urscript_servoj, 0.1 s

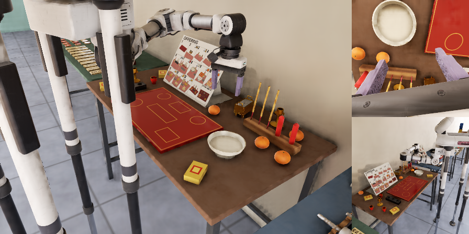R joints -17 96 78 127 78 96 70, 497 -276 244, 0 0 -100, 1 100 0, 83. Torso joints 679. Base. Camera -311 -653 631, 69 52 -50, 60 -80 1
servoj([-0.2955, 1.6766, 1.3691, 2.2082, 1.3658, 1.6668, 1.2172])
rq_move(62)
set_torso([0.679])
set_base([0.000, 0.000, 0.0000])

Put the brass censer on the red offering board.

servoj([-0.4018, 1.6443, 1.3933, 2.1840, 1.4086, 1.6719, 1.3610])
rq_move(74)
set_base([0.000, 0.000, -0.0001])
